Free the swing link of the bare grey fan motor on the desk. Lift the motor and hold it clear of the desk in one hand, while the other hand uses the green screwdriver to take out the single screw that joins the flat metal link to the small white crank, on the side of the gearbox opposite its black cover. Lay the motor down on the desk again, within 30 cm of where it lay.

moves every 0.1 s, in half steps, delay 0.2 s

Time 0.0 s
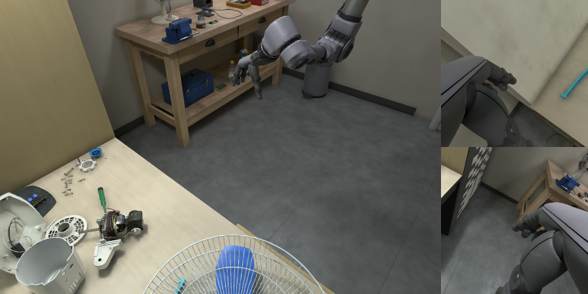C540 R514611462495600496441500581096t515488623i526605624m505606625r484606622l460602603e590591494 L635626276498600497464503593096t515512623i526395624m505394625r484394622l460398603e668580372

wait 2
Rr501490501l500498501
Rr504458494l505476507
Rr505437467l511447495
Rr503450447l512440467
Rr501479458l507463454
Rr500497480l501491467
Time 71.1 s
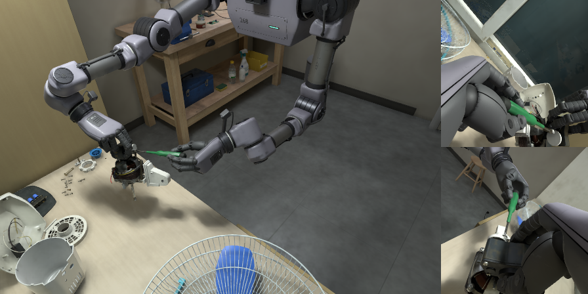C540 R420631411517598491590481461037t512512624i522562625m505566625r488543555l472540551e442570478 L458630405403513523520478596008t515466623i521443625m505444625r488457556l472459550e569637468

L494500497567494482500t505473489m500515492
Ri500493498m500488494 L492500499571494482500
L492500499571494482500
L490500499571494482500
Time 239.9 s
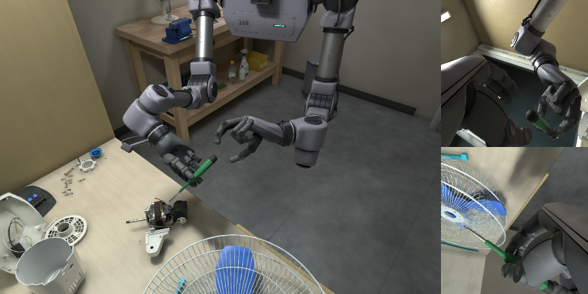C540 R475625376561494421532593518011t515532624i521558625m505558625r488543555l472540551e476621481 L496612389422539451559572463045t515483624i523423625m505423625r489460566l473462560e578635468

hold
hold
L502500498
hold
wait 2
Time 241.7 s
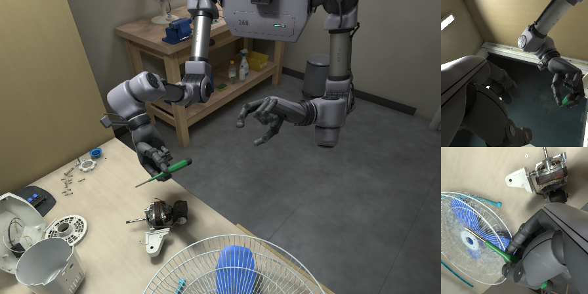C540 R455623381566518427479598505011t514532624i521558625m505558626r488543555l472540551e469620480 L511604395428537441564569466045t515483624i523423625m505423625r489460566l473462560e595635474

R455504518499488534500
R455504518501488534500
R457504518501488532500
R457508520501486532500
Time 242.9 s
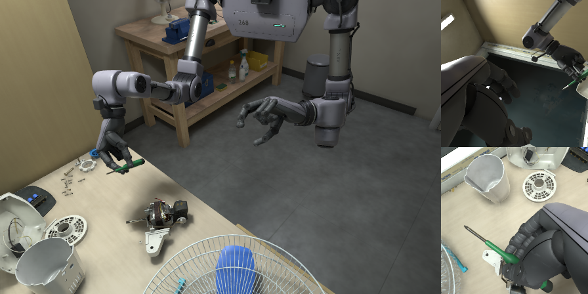C540 R425631395554569451418556489011t514532624i521558625m505558626r488543555l472540551e461620483 L511604395428537441564569466045t515483624i523423625m505423625r489460566l473462560e595635474

R458520528512484529500
R456522528513484531500
R458522528512484529500
R460522527514484527500
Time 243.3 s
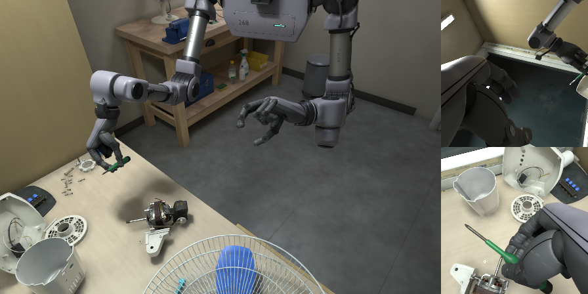C540 R415635402542583464409538481011t515532624i521558625m505558626r488543555l472540551e459621486 L511604395428537441564569466045t515483624i523423625m505423625r489460566l473462560e595635474

R460524527518484527500
R460526529518482529500
R460528529518482527500
R460528529518484525500
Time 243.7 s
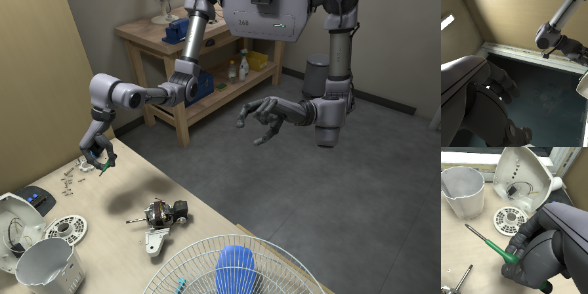C540 R405641408527594479406521473011t515532624i521558625m505558626r488543555l472540551e457623489 L511604395428537441564569466045t515483624i523423625m505423625r489460566l473462560e595635474

R458538528520484526500
R462550525518484527500
R469572517514486521500
R474592506511490517500
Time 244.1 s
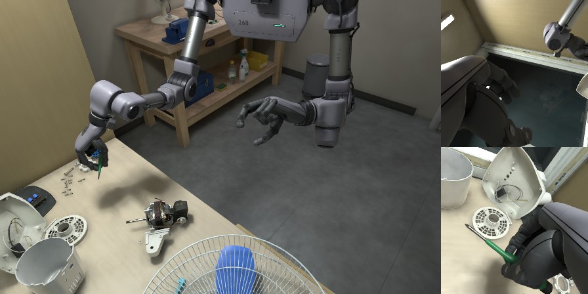C540 R395649415509600496408507462011t515532624i521558625m505558626r488543555l472540551e456624493 L511604395428537441564569466045t515483624i523423625m505423625r489460566l473462560e595635474

R484600495
R493600487
R497592486
R499576488
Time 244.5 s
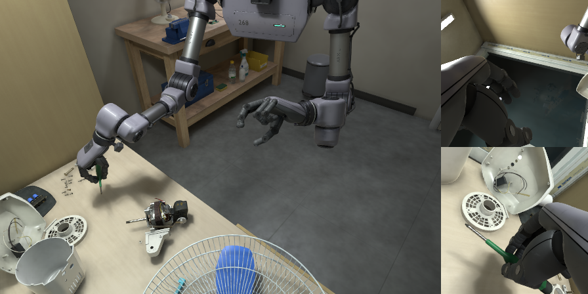C540 R390669417499600504410501457011t515532624i521558625m505558626r488543555l472540551e457625493 L511604395428537441564569466045t515483624i523423625m505423625r489460566l473462560e595635474

R499562490
R500548494
R500532498500500502500
R500522500
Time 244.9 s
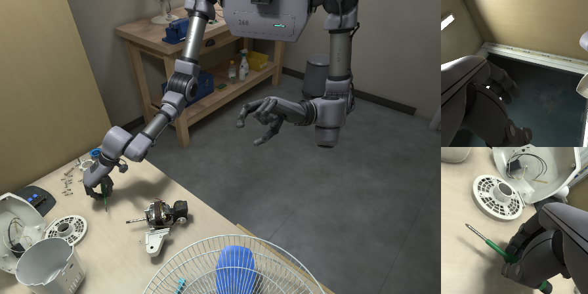C540 R389685414499600503410501457011t515532624i521558625m505558626r488543555l472540551e457623490 L511604395428537441564569466045t515483624i523423625m505423625r489460566l473462560e595635474

R500514498
R500510498
hold
hold
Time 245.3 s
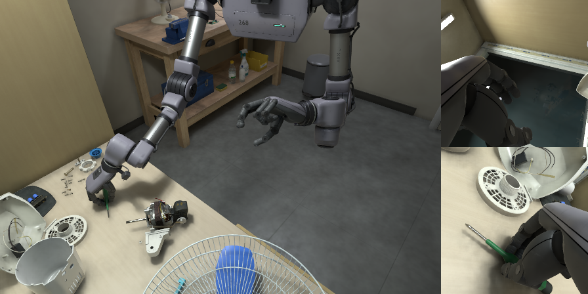C540 R389690414499600504410500457011t515532624i521558625m505558626r488543555l472540551e457622489 L511604395428537441564569466045t515483624i523423625m505423625r489460566l473462560e595635474

hold
Rt501509498i500496499m500496498
Rt501500500i500499500m500499500
Rt500499500i500501500m500501500
hold
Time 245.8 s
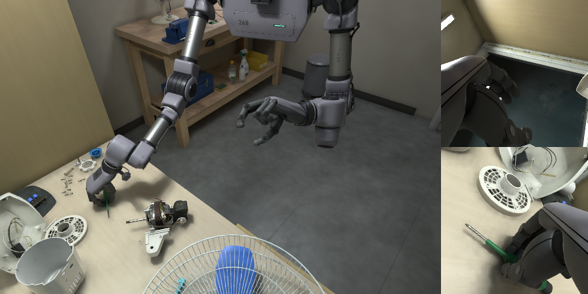C540 R389690414499600503410500457012t515531625i521559626m505558626r488543555l472540551e457622489 L511604395428537441564569466045t515483624i523423625m505423625r489460566l473462560e595635474

Rt500500499i500501500m500501500
Ri500501500m500501500
Rt500496500i500505500m500505500r500500501
Rt500492500i501509499m500510499r500498505l500499504
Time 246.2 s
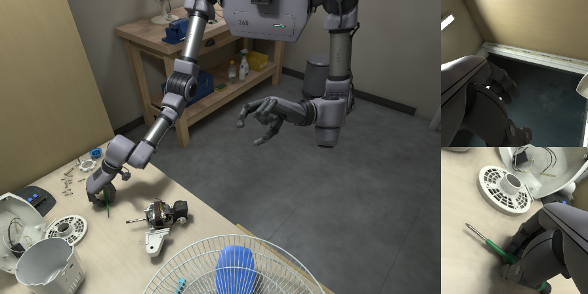C540 R389690414499600503410500457015t516530624i522560626m505559626r488543555l472540551e457622489 L511604395428537441564569466045t515483624i523423625m505423625r489460566l473462560e595635474

Rt499490500i501511499m500512499r500499505
Rt499492500i501510500m500510500r500499505l500499504
Rt500496500m500506500r500499505l500499504
Rt500499500r500499505l500499504
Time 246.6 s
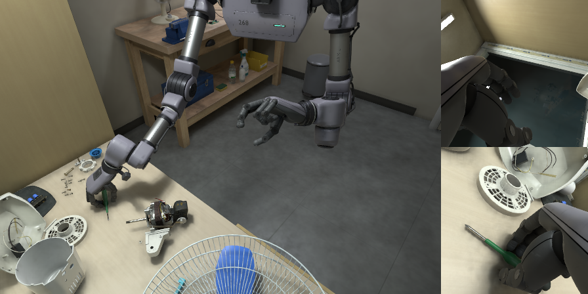C540 R389690414499600503410500457034t515521624i523570625m505570625r488542560l473539554e457622489 L511604395428537441564569466045t515483624i523423625m505423625r489460566l473462560e595635474

Rr500499504l500499503
hold
hold
hold
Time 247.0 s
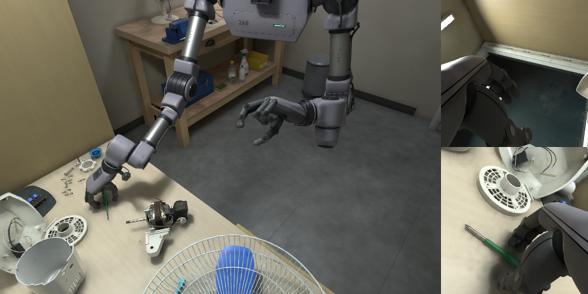C540 R389690414499600503410500457040t515519624i523574625m505574625r489540566l473538559e457622489 L511604395428537441564569466045t515483624i523423625m505423625r489460566l473462560e595635474

R500494500
R500488500
R500478500
R500466502
R500450502
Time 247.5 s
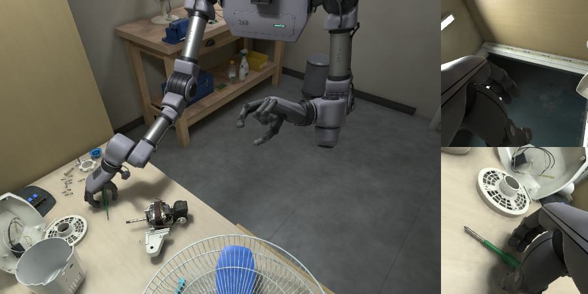C540 R389688414499600503410500457040t515519624i523574625m505574625r489540566l473538559e457623489 L511604395428537441564569466045t515483624i523423625m505423625r489460566l473462560e595635474

R504440506
R511430513
R518422519
R522420522
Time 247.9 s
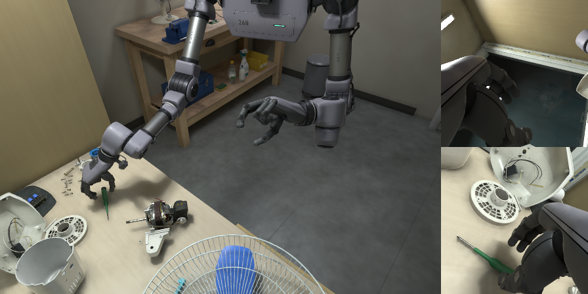C540 R391674416498600503410500457040t515519624i523574625m505574625r489540566l473538559e458625493 L511604395428537441564569466045t515483624i523423625m505423625r489460566l473462560e595635474

R522424522
R520438520
R513456515
R507478507
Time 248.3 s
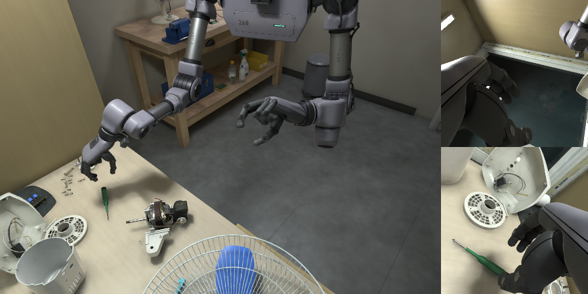C540 R395658420498600503410500457040t515519624i523574625m505574625r489540566l473538559e461628497 L511604395428537441564569466045t515483624i523423625m505423625r489460566l473462560e595635474

R502492502
hold
hold
hold
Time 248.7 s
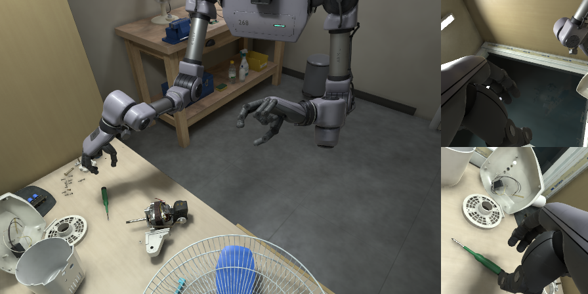C540 R396655422499600503410500457040t515519624i523574625m505574625r489540566l473538559e461628497 L511604395428537441564569466045t515483624i523423625m505423625r489460566l473462560e595635474

hold
hold
hold
hold
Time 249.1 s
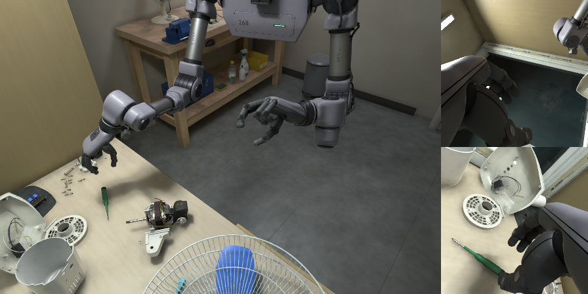C540 R396655422499600503410500457040t515519624i523574625m505574625r489540566l473538559e461628497 L511604395428537441564569466045t515483624i523423625m505423625r489460566l473462560e595635474

hold
hold
hold
hold
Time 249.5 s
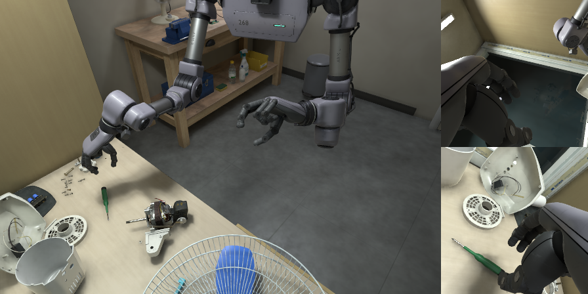C540 R396655422499600503410500457040t515519624i523574625m505574625r489540566l473538559e461628497 L511604395428537441564569466045t515483624i523423625m505423625r489460566l473462560e595635474

done
